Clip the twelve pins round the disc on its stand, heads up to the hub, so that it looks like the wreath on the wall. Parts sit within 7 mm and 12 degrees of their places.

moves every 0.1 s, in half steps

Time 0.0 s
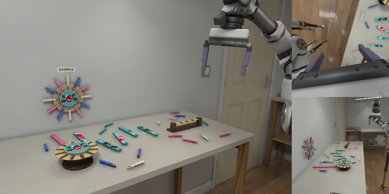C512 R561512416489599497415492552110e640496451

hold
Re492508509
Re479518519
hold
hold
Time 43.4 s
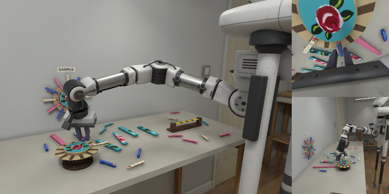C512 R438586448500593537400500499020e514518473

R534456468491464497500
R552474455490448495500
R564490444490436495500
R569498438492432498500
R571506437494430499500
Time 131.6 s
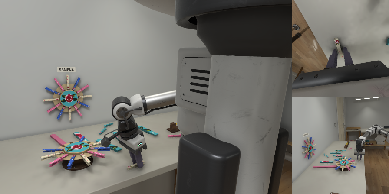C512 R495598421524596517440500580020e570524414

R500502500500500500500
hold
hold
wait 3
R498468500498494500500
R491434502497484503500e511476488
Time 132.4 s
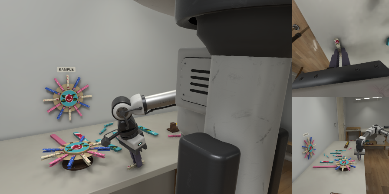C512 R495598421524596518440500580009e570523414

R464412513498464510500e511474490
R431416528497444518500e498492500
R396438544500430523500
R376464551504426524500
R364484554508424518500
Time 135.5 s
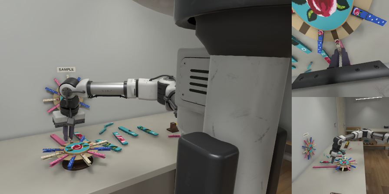C512 R421586449482595525419500442009e521530424

R510500484
R513502483
R513502481
R510500486
R508500485
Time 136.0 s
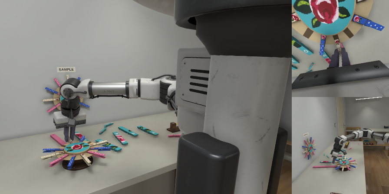C512 R423586447482595525419500442009e523529424

R510500484
R511500480
R511500480
hold
hold
hold
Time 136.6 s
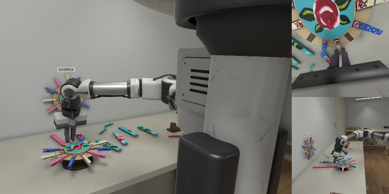C512 R425586445482595524419500441009e525529424

R500500500500500500500
hold
hold
hold
R500500500500500500511
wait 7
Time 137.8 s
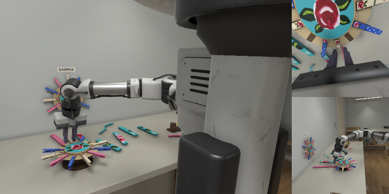C512 R425586445482595524419500441020e525529424

R514476502496508499500
R531456508494518499500
R564456523492534500500
R592476534489546503500
R614490546490556506500
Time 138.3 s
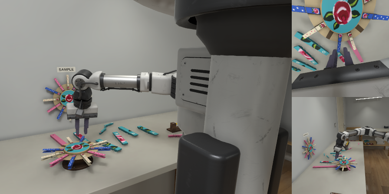C512 R436579449487597522409497459020e533525423

R621496550494560509500
R623498550497560512500
R625500551500560516500
R625500551502560517500e609512470
R625500551502562517500e604514465
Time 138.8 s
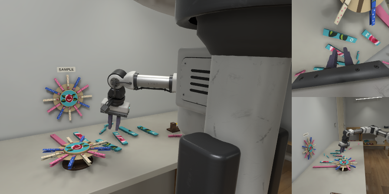C512 R470579462488595528403483515020e560525418

R624500548500562515500e590512463
R625500551499562512500
R625500551494562507500
R627500551490564499500
R627500551484566492500
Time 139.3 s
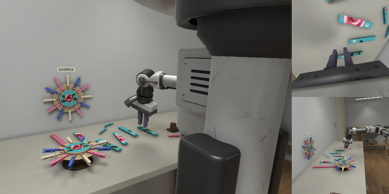C512 R501579475498596528426480564020e578527410

R627502551481566487500
R627504551482566481500
R625508551483566477500
R614520546488562476500
R599532540493556478500
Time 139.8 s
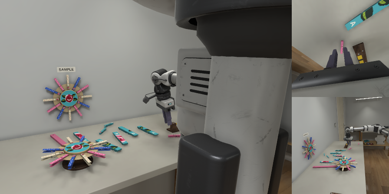C512 R532581486524597507471500596020e575523411

R571546529499546481500
R543550517503536486500
R518538509504520493500
hold
hold
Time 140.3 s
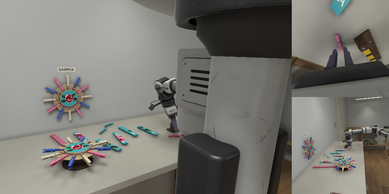C512 R540589490533595502493500600020e571527414

hold
hold
R506516500
R513532499
R511542499
R504540499
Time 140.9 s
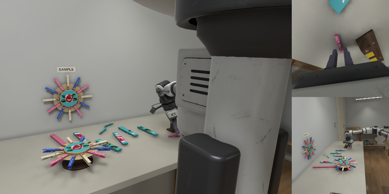C512 R542593490533595503492500600020e572529413

R500530500e501522502
R500518500
hold
hold
R500504500500502500480
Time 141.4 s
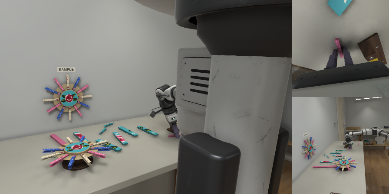C512 R542598490533595503492500600020e572532414

hold
hold
hold
hold
hold
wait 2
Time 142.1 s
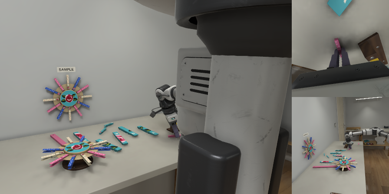C512 R542598489533595502493500600009e572532414

R500474502500496500500
R494442499500492502500
R473416491504482507500
R448418478509470515500
R417436469515462520500
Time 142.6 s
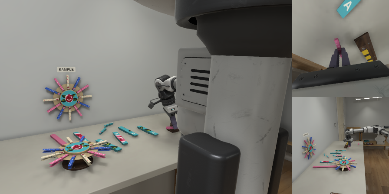C512 R538587488529595507485498599009e575525411

R395458459518458525500
R380480453520456528500
R376492452518456527500e523524489
R374498453513456520500
R374500453510458511500
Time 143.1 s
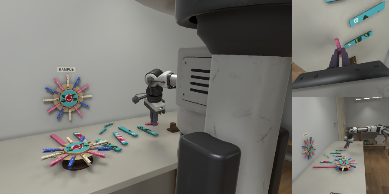C512 R508579477500596529450475583009e581526408

R376502454502460499500
R380502453497464489500
R381502455493466480500
R383502456492468473500
R385500456495468470500
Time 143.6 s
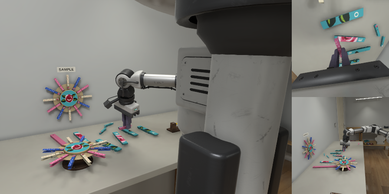C512 R478579466502596527424484563009e561523417

R389504457499468471500
R394508461502468476500
R408516464503472482500
R434530475502480490500
R464540487501486496500
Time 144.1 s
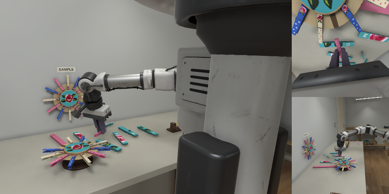C512 R454582456513595529410500543009e534520422

R486532497
R497514497
hold
hold
hold
R498500500
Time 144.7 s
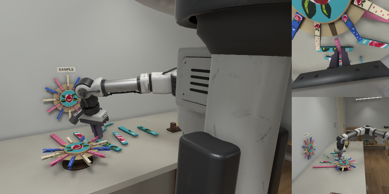C512 R452586456513595529408500540009e533522423

R497500497
R496502493
R496502491
R496500491
R496498491
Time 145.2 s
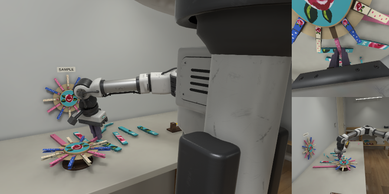C512 R451587454513595529408500540009e532522423

R497500489e498506501
R495500488
R495500488
R495500488
R495500488
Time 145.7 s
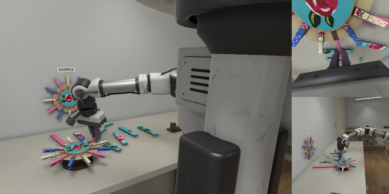C512 R451586452513594530409500540009e532523423

R491502485
R490502481
R489502479
R486500476
R489500479
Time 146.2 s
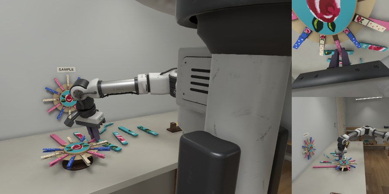C512 R450587450513594530408500540010e531523423

R492500483
R492500483
R491500485
hold
hold
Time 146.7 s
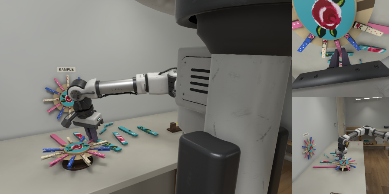C512 R448587448513594530408500540009e530522423

hold
R500500500500500500500
hold
hold
hold
R500500500500500500511
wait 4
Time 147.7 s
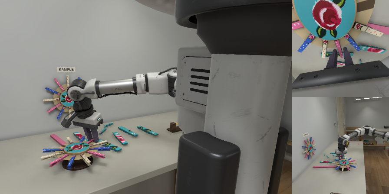C512 R448587447513594530408500540020e530522423

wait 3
R512476501
R530456505498504501500
R563456518499508506500
R593476530498510508500
R616490538498512510500
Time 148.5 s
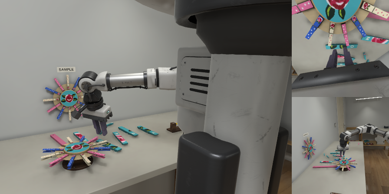C512 R460580451512595529410498544020e542519421

R622496539497514512500
R624498538500514516500
R626500540502514517500e629522455
R626500540502512517500
R626502540502512515500
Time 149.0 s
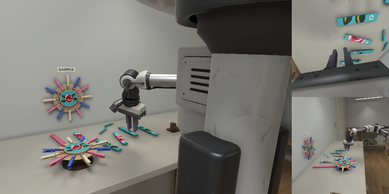C512 R491579460502596528417486554020e573522412

R628500541503514511500
R628500541504514509500
R627500543503516505500
R629500543501516502500
R630500541500516498500
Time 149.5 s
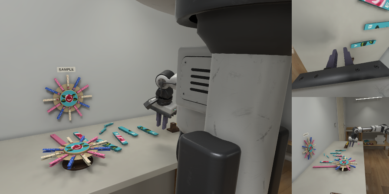C512 R523579471499595530426479563020e594526397

R632500542499516496500
R632500542498518491500e526506472
R632500542497518489500e515502483
R632502542495518488500
R631500544493518488500
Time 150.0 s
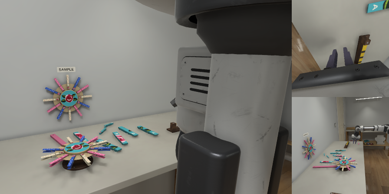C512 R556579481509596527434485574020e600526390

R631500544491518485500
R629500543491518485500
R630502541493518488500
R626506540494518490500
R616518538496516493500
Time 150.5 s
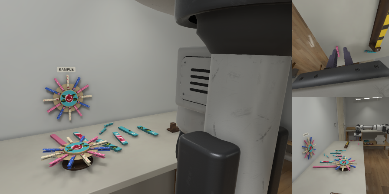C512 R585579490521596519445496583020e597526393

R601532534498514493500
R574546525499512496500
R546552516499510496500
R518538509
hold
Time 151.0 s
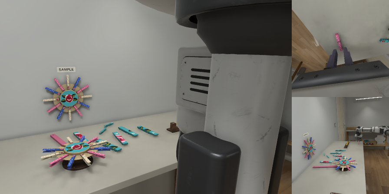C512 R605590496526596513454500589020e593532399

hold
hold
hold
R503516503
R509530504
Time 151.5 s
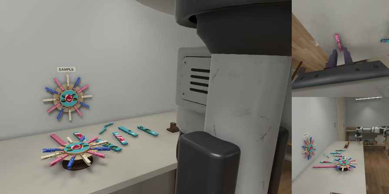C512 R606591497527595514454500589020e593532399

R508542502
R502540500
R498530500
R500516500
hold
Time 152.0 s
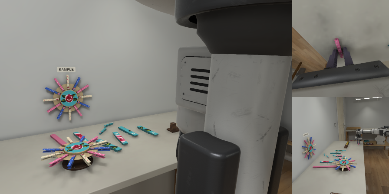C512 R606598497527595514454500589020e593536399

R500502500
hold
hold
R500502500500500500480
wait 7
R498470501500498502500
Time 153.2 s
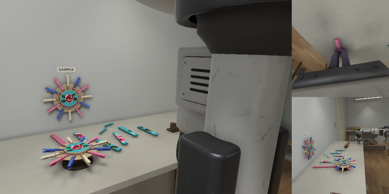C512 R606598497527595513454500589009e593536399

R492436500500492502500
R467412492497480503500
R435416479495470505500
R401438468493462504500
R379462463494458507500e519484476
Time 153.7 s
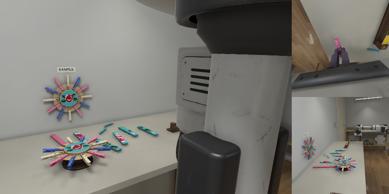C512 R595581494522596516438501579009e595526395

R368484460496456507500
R366494459500456508500
R364500459503456505500
R362502458505456505500
R362502459505458503500
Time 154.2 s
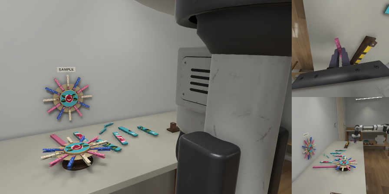C512 R558579483509597523412497547009e598526392

R364502459505458503500
R363500461506456501500
R364500459506456501500
R364500459506458500500
R364502459504458499500
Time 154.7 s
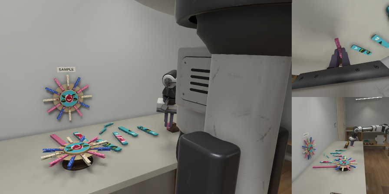C512 R524579473499595530401496512009e594525396

R364500459503458497500e453504546
R364500459501458496500e444502550
R366500460499458498500
R366502460497458497500
R365500461497458497500
